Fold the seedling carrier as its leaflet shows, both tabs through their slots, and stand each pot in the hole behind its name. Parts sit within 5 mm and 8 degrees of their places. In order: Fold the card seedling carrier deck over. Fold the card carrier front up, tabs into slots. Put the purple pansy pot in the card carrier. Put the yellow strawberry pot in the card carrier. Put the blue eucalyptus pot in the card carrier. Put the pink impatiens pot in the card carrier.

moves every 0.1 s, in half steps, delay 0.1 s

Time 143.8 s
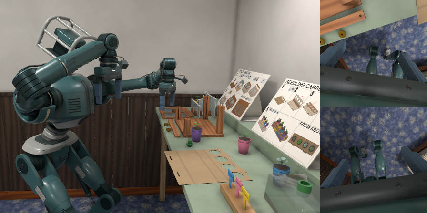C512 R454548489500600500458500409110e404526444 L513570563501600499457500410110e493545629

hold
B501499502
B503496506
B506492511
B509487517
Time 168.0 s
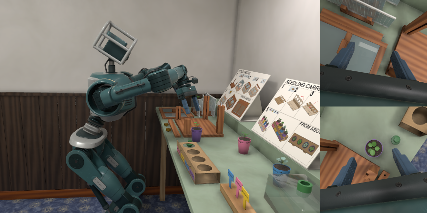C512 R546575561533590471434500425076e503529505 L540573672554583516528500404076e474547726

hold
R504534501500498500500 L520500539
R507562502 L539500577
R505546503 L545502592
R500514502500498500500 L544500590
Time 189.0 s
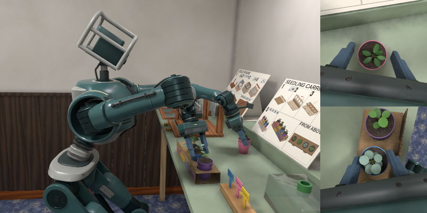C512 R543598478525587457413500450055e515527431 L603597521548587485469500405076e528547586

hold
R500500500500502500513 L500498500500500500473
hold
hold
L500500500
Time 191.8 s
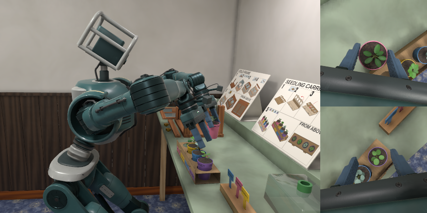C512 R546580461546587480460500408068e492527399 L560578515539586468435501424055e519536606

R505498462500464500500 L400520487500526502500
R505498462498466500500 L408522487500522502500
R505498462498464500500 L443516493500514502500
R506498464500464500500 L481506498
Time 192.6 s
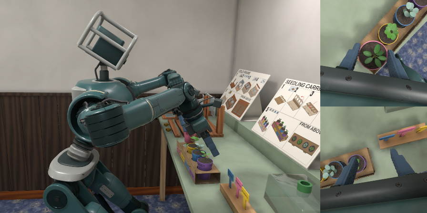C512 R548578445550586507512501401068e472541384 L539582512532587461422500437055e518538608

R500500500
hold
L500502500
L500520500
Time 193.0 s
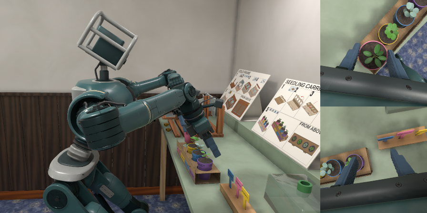C512 R548578445550586507513500401068e472541384 L539582512532587461422500437055e518538608

L499542502
L499550502
L500548500
L500540500
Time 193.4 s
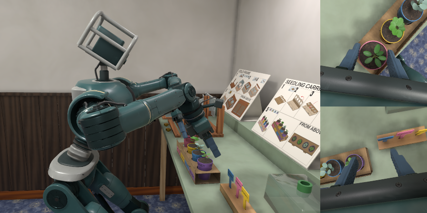C512 R548578445550586507513500401068e472541384 L539591513532587461422500437055e518542609

L498528500
L498516500
L500510500500500500513
hold
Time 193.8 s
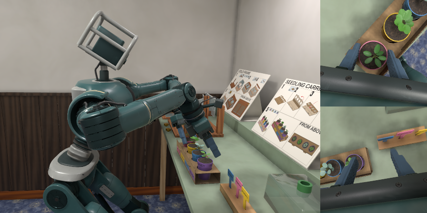C512 R548578445550586507513500401068e472541384 L539596513532587461422500437055e519545609

hold
hold
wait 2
L497472505
L494442508e488462509
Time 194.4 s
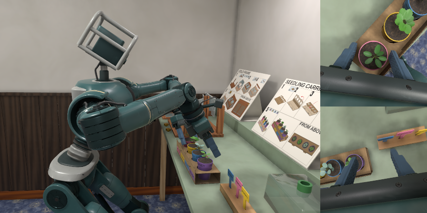C512 R548578445550586507513500401068e472541384 L539596513531587461422500437068e519544609

L492430510
L492430510
L491428513
L487422515
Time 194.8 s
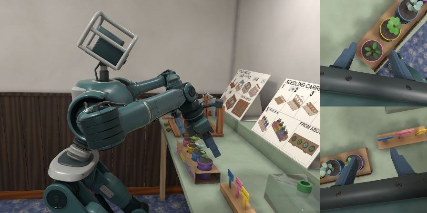C512 R548578445550586507513500401068e472541384 L537581515532587461422500437068e515536611

L486420518
L486426518
L492456510
L497486503
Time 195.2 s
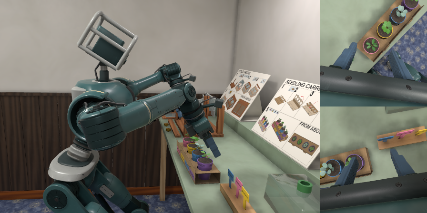C512 R548578445550586507513500401068e472541384 L534566519532587461422500437068e512531614

L500500500
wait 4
L500502500
hold
hold
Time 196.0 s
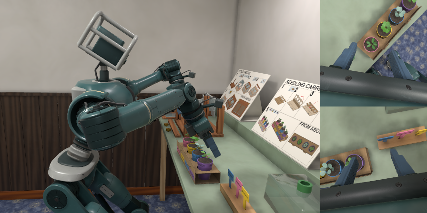C512 R548578445550586507513500401068e472541384 L534564519532587461422500437068e512530614

hold
hold
hold
hold
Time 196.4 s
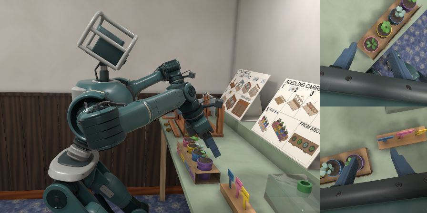C512 R548578445550586507513500401068e472541384 L534564519532587461422500437068e512531614

hold
hold
hold
hold
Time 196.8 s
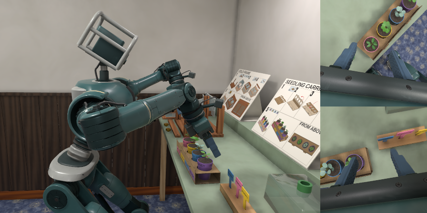C512 R548578445550586507513500401068e472541384 L534564519532587461422500437068e512531614

done
